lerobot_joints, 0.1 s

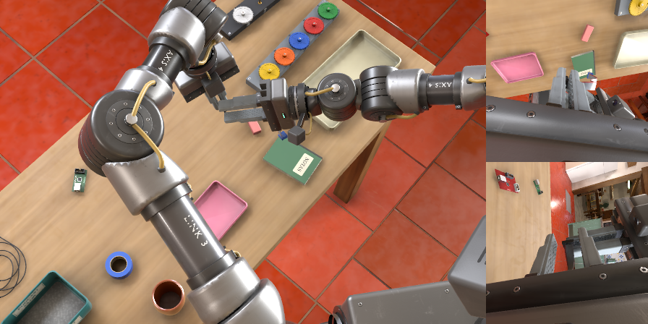R joints 90 -5 -120 74 14 3 -169, 564 265 189, 14 96 -26, 10 25 96, 32. L joints 111 32 -116 77 -73 35 156, 589 278 191, -10 -25 -96, 35 -92 20, 6. Torso joints 678. Camera -38 358 1314, 40 -9 -91, -15 -99 2
{"right_j1.pos": 90.3, "right_j2.pos": -4.8, "right_j3.pos": -120.0, "right_j4.pos": 74.4, "right_j5.pos": 14.3, "right_j6.pos": 2.7, "right_j7.pos": -168.9, "right_grip.pos": 29, "left_j1.pos": 111.2, "left_j2.pos": 32.4, "left_j3.pos": -116.0, "left_j4.pos": 77.3, "left_j5.pos": -73.4, "left_j6.pos": 34.8, "left_j7.pos": 155.5, "left_grip.pos": 6, "t1.pos": 677.7}

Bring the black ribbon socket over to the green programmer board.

{"right_j1.pos": 90.3, "right_j2.pos": -4.8, "right_j3.pos": -120.0, "right_j4.pos": 74.4, "right_j5.pos": 14.3, "right_j6.pos": 2.6, "right_j7.pos": -168.9, "right_grip.pos": 29, "left_j1.pos": 111.2, "left_j2.pos": 32.3, "left_j3.pos": -116.1, "left_j4.pos": 77.2, "left_j5.pos": -73.4, "left_j6.pos": 34.9, "left_j7.pos": 155.5, "left_grip.pos": 0, "t1.pos": 677.6}
